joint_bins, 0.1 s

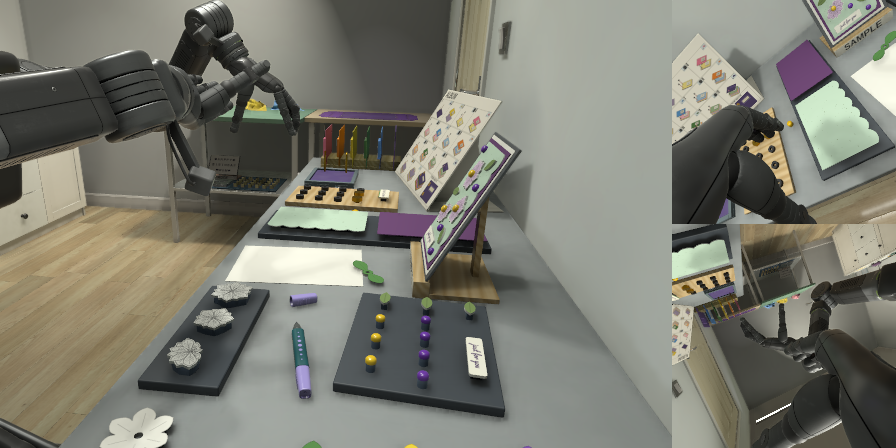R joints 100 44 -84 112 -20 18 -10, 494 51 285, 58 76 30, -62 65 -44, 96, tips 15 -12 123, 21 106 124, 4 106 125, -13 107 122, -28 104 102. L joints 70 69 -27 119 73 -97 37, 462 347 189, 0 0 -100, -100 0 0, 96, tips 15 12 123, 21 -106 124, 4 -106 125, -13 -107 122, -28 -104 102. Torso joints 182. Base. Camera 664 -625 325, -5 95 -32, 100 6 3

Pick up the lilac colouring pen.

126 126 131 128 137 105 139 255 128 128 128 128 128 128 128 128 128 128 128 128 128 128 128 128 128 128 128 128 128 128 255 128 128 128 128 128 128 128 128 128 128 128 128 128 128 128 128 128 128 128
